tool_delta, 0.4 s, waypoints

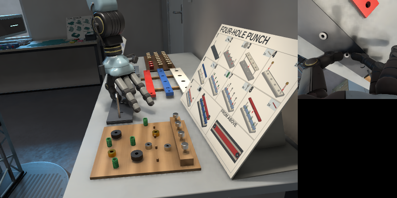R -125 339 765, 5 100 -4, 68 -6 -73, 20, tips 0 -23 158, 30 124 157, 0 20 160, -30 124 157. Base. Camera 360, -3 40 91, 100 8 0

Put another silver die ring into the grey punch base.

R501520463501500503500t500500500i500500500m500499500r500500500 B500500500
